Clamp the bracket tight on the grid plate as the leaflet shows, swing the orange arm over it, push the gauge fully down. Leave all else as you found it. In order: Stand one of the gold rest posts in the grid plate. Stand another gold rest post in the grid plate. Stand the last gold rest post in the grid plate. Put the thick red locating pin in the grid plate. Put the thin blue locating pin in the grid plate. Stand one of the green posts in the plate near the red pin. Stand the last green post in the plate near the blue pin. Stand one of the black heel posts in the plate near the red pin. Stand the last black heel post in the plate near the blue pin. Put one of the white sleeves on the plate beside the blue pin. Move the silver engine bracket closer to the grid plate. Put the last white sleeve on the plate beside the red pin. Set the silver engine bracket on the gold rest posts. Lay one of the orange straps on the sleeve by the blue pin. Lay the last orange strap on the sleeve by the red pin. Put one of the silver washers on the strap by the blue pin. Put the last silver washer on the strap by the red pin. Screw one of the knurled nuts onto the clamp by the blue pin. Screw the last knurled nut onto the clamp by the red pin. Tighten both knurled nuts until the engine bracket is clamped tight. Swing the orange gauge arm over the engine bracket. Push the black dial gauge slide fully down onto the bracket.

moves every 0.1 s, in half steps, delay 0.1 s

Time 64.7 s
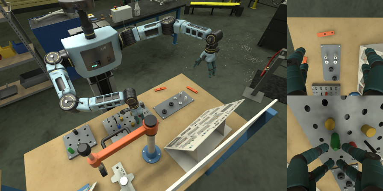C548 R480695381515599507470498595024t519481630i519520631m481510629r481491629e395643371 L588654442500600500553500415112t519566631i519434631m481434631r481566631e532602495

R397456457503492494500i500500501m500507501r500492501
R376482446503490492500i500498500m500504500
R369494443503488494500m500503500
R367498443505488495500
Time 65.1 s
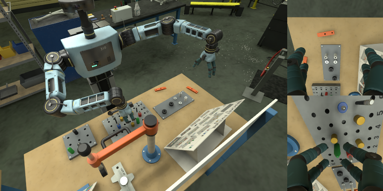C548 R463685373519598508466499594030t519478631i519523631m481521631r481479631e380641365 L588654442500600500553500415112t519566631i519434631m481434631r481566631e532602495

R367500443505490497500
R367500443505490495500r500499500
R367500443503490494500
R365500440503490494500
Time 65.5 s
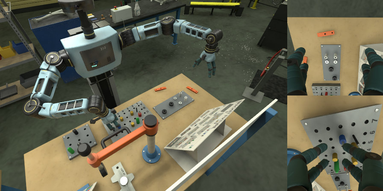C548 R444685365521597511461498592029t519478631i519522631m481522631r481478631e356640363 L588654442500600500553500415112t519566631i519434631m481434631r481566631e532602495

R365502440503490496500
R367502441503490494500
R367500443503490494500
R369500443503490494500
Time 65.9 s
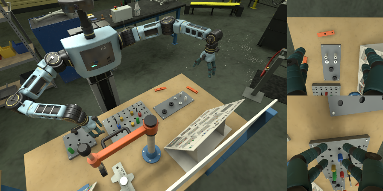C548 R419685354525596514455499589029t519478631i519522631m481522631r481477631e335635368 L588654442500600500553500415112t519566631i519434631m481434631r481566631e532602495

R369500443501490494500
R369500443501490494500
R371504443501488494500
R384522449503490494500
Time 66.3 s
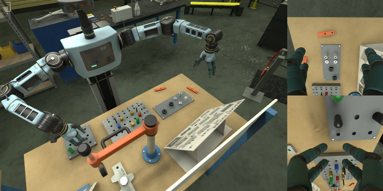C548 R400685345528595516451500587029t519478631i519522631m481522631r481477631e320627376 L588654442500600500553500415112t519566631i519434631m481434631r481566631e532602495

R405546458
R439566475
R467574487
R486568498
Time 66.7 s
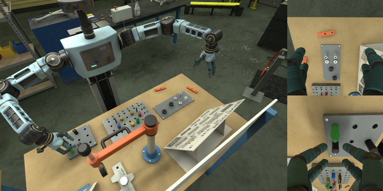C548 R383693337530594519447500585029t519478631i519522631m481522631r481477631e315624381 L588654442500600500553500415112t519566631i519434631m481434631r481566631e532602495

R496554501
R500532502
R498516502
hold
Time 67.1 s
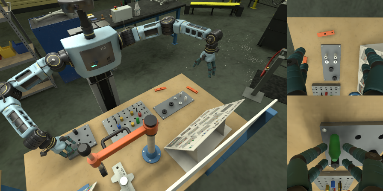C548 R382701337529594519447500585029t519478631i519522631m481522631r481477631e316627380 L588654442500600500553500415112t519566631i519434631m481434631r481566631e532602495

hold
hold
R500498502
hold
R502498502
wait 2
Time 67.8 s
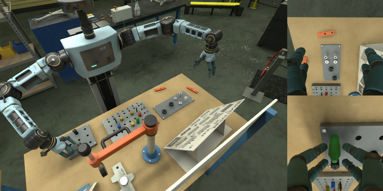C548 R382702337529594518447500585029t519478631i519522631m481522631r481477631e316627380 L588654442500600500553500415112t519566631i519434631m481434631r481566631e532602495

hold
R500498502t500506500i500494500m500495500r500505500
R502498502t500503500i500497500m500498500r500502500
Rt500509497i500487496m500487496r500513496
Rt500505500i500495500m500496500r500504500
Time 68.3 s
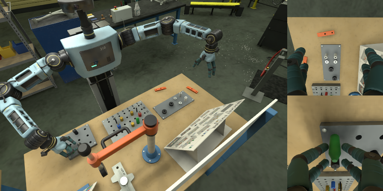C548 R382702337529594519447500585024t519480631i519520631m481521631r481479631e316627380 L588654442500600500553500415112t519566631i519434631m481434631r481566631e532602495

Rt499500500i500499500m500496500
Rt500498501i500502501m500499502r500501502
Rm500498501r500502501
Rm500497501r500504501
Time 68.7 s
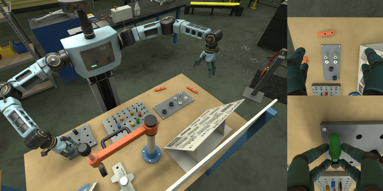C548 R383702337529594519447500585021t518482631i519518631m481515630r481484631e316627380 L588654442500600500553500415112t519566631i519434631m481434631r481566631e532602495

Rt500509497i500486496m500490496r500510496
R498498502t500518493i500475489m500479489r500521489
R498490502t500523490i500467483m500472483r500527483
R498478502i500469483m500479486r500521486
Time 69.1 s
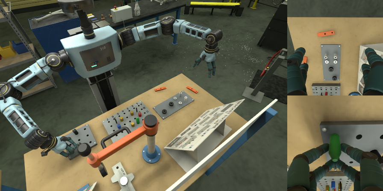C548 R383702337529594519447500585017t519483631i519516631m481506628r481493628e316627380 L588654442500600500553500415112t519566631i519434631m481434631r481566631e532602495

R500460502m500480488r500520488
R503442505
R513424508i500468482
R528414514
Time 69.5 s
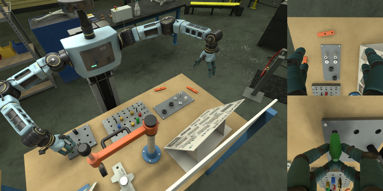C548 R383695337529594518447500585015t519485630i519516631m481505627r481495627e315625381 L588654442500600500553500415112t519566631i519434631m481434631r481566631e532602495

R557418526500498500500
R583430538
R608454550
R621476556e557534456
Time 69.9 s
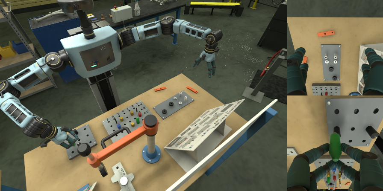C548 R393682341529594518447500585015t519485630i519516631m481505627r481495627e316624379 L588654442500600500553500415112t519566631i519434631m481434631r481566631e532602495

R629490559
R631494559
R631496561
R631496561
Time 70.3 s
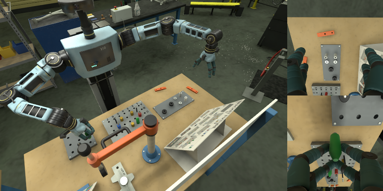C548 R415680351528594518446500584015t519485630i519516631m481505627r481495627e327630372 L588654442500600500553500415112t519566631i519434631m481434631r481566631e532602495

R631496561
R631498559
R629500559
R627502558
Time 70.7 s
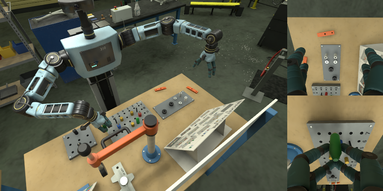C548 R435680360528594519446499584015t519485630i519516631m481505627r481495627e345637365 L588654442500600500553500415112t519566631i519434631m481434631r481566631e532602495

R617518555
R604538549
R576558535
R547570523
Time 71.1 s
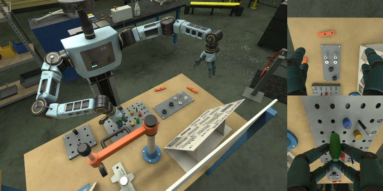C548 R456683369528594519446499584015t519485630i519516631m481505627r481495627e364641363 L588654442500600500553500415112t519566631i519434631m481434631r481566631e532602495

R523566511
R507554505
R500534502
hold
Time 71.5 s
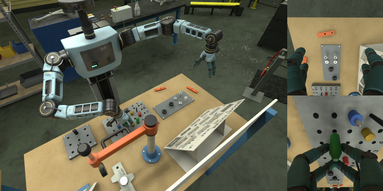C548 R463695372529594519446500584015t519485630i519516631m481505627r481495627e370646365 L588654442500600500553500415112t519566631i519434631m481434631r481566631e532602495

hold
hold
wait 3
R494498499
hold
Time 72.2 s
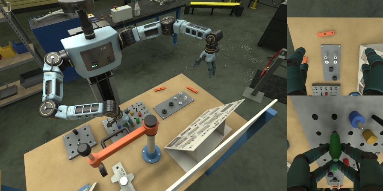C548 R463696372529594518446500584015t519485630i519516631m481505627r481495627e370647366 L588654442500600500553500415112t519566631i519434631m481434631r481566631e532602495

R494498499
hold
hold
hold
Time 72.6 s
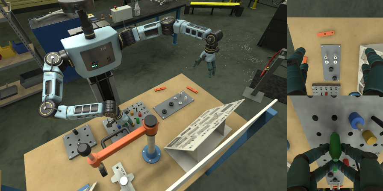C548 R462696372529594518446500584015t519485630i519516631m481505627r481495627e370647366 L588654442500600500553500415112t519566631i519434631m481434631r481566631e532602495

R498500502
R502500502502500502500
R502502502
R502506500
R498510500
R498512500
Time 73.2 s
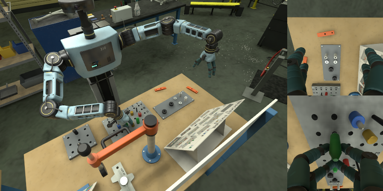C548 R463696372528594519446499584015t519485630i519516631m481505627r481495627e371647366 L588654442500600500553500415112t519566631i519434631m481434631r481566631e532602495

R496512501
R496512501
R496512501
R498512500
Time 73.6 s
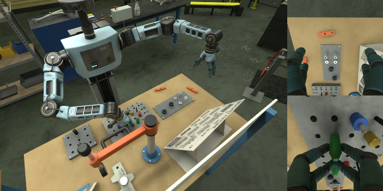C548 R463699372528594519446499584015t519485630i519516631m481505627r481495627e371648366 L588654442500600500553500415112t519566631i519434631m481434631r481566631e532602495

hold
hold
R496502501
hold
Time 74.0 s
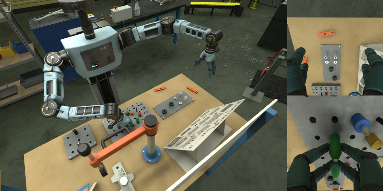C548 R463701372528594519446499584015t519485630i519516631m481505627r481495627e371648367 L588654442500600500553500415112t519566631i519434631m481434631r481566631e532602495

hold
Rt500510497i500483493m500489495r500511495
R496496501t500501500i500501500m500499500r500499500
R496476501t500498500i500502500m500502500r500498500
R494452499t500496500i500504500m500504500r500496500
R486424496t500493500i500505500m500510501r500491501
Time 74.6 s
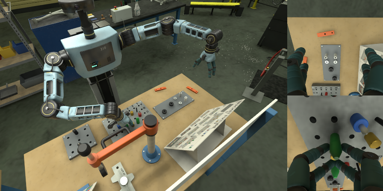C548 R463699372528594519446499584020t519483631i519518631m481507628r481492628e371648366 L588654442500600500553500415112t519566631i519434631m481434631r481566631e532602495

R471412492500496500500t500493500i500505500m500512502r500489502
R440430481497486504500t500497500i500503500m500512502r500489502
R407460469495476505500m500508502r500492502
R385486459493470505500m500505502
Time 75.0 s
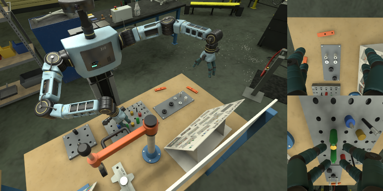C548 R457686370527594519443499582030t519476631i519523631m481518630r481482630e367643364 L588654442500600500553500415112t519566631i519434631m481434631r481566631e532602495

R373496456493468505500m500503501r500497501
R371498455493466505500
R369500455493466507500
R369500455493466507500m500501500
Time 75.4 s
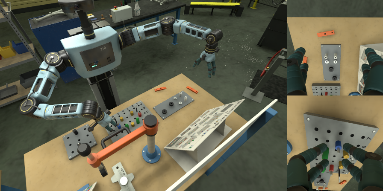C548 R437685362521596519429501571030t519477631i519523631m481522631r481478631e352639364 L588654442500600500553500415112t519566631i519434631m481434631r481566631e532602495

R371500455493468507500
R369500455493468507500
R369502455493468507500
R369500455493468507500
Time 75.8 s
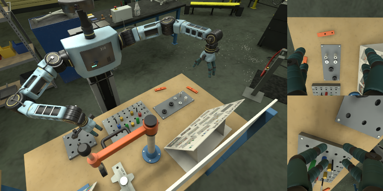C548 R415685354514597518417502556030t519477631i519523631m481522631r481478631e336634368 L588654442500600500553500415112t519566631i519434631m481434631r481566631e532602495

R375504458493468507500r500499500
R398526465495474505500
R427552475497482506500
R460570486
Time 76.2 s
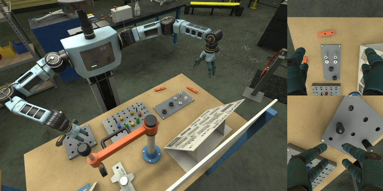C548 R396688347509598516409501541030t519477631i519523631m481522631r481478631e324629374 L588654442500600500553500415112t519566631i519434631m481434631r481566631e532602495

R480576495498496502500
R494566499
R498550502
R500530502
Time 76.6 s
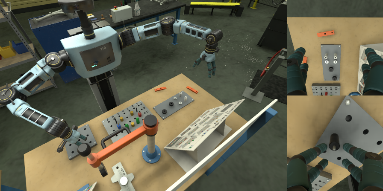C548 R392700346507598516408500539030t519477631i519523631m481522631r481477631e323631375 L588654442500600500553500415112t519566631i519434631m481434631r481566631e532602495

R498514502
hold
hold
hold
hold
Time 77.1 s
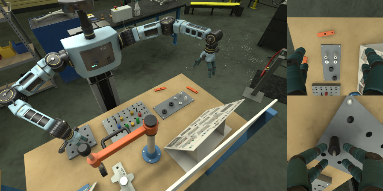C548 R392703346507599516408500539030t519477631i519523631m481522631r481477631e323632375 L588654442500600500553500415112t519566631i519434631m481434631r481566631e532602495

hold
hold
R500500502
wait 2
R500498502t500511500i500489500m500490500r500511500
R502498502t500504499i500492498m500492498r500507498
Rt500503500i500496500m500496500r500503500
Rm500496500r500504500
Rt500499500r500502501
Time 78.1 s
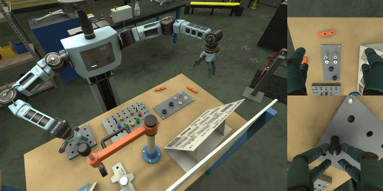C548 R393703346507599516408500539019t519482631i519517631m481516630r481484630e324632375 L588654442500600500553500415112t519566631i519434631m481434631r481566631e532602495

Rm500496501r500503501
Rt500503499i500494498m500496499r500503499
Rt500511496i500482493m500485493r500515493
R498500502t500519492i500472486m500476486r500525486
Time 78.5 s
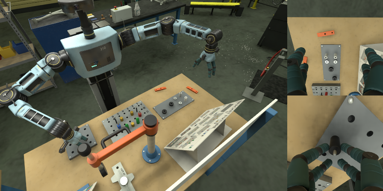C548 R393703346507599516408500539019t519482630i519517631m481512631r481487631e324632375 L588654442500600500553500415112t519566631i519434631m481434631r481566631e532602495

R498498502t500520491i500470483m500475484r500526484
R498490502i500470484m500480488r500520488
R498478502t500519492
R498460502
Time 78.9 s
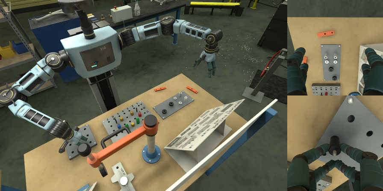C548 R393702346507598516408500539016t519484630i519515630m481505627r481494627e323632375 L588654442500600500553500415112t519566631i519434631m481434631r481566631e532602495

R498444502
R498422502
R502406502
R507390507e503472492
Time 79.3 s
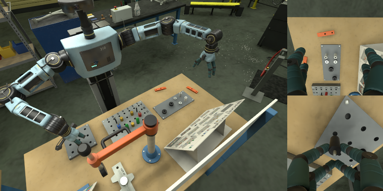C548 R393692346507599515408501539016t519484630i519515630m481505627r481494627e322629375 L588654442500600500553500415112t519566631i519434631m481434631r481566631e532602495

R520386517
R549410539502498500500
R580446562
R604476577502496500500
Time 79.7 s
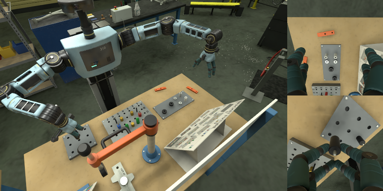C548 R396676349507599515408501539015t519484630i519515630m481505627r481494627e323626374 L588654442500600500553500415112t519566631i519434631m481434631r481566631e532602495

R613490583
R613496585500496500500
R613498585
R613498585500496498500
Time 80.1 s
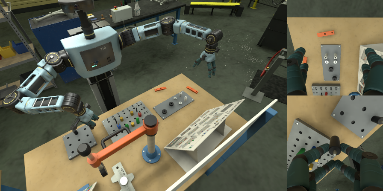C548 R414674362506599516407500537015t519484630i519515630m481505627r481494627e336631367 L588654442500600500553500415112t519566631i519434631m481434631r481566631e532602495

R613498587
R613498585500496498500e624514481
R613498587
R613498585
